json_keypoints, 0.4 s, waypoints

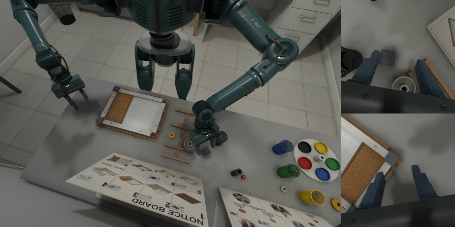R 405 -321 147, 33 26 -91, 61 -79 0, 46. L 538 237 89, 37 23 -90, 51 -86 0, 60. Base. Camera 732 98 775, -45 -3 -89, -9 100 1
{"right": {"points": [364.9, -352.6, 255.5, 384.3, -295.6, 146.7, 424.7, -347.4, 146.6]}, "left": {"points": [492.9, 210.0, 196.5, 558.3, 202.8, 88.4, 517.2, 271.7, 88.7]}, "base": [0.0, 0.0, 0.000]}

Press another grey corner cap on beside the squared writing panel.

{"right": {"points": [375.7, -356.4, 261.5, 398.1, -300.4, 152.7, 435.7, -354.2, 152.6]}, "left": {"points": [492.9, 209.9, 196.2, 558.4, 203.3, 88.1, 516.5, 271.8, 88.4]}, "base": [0.1, -0.2, 0.000]}
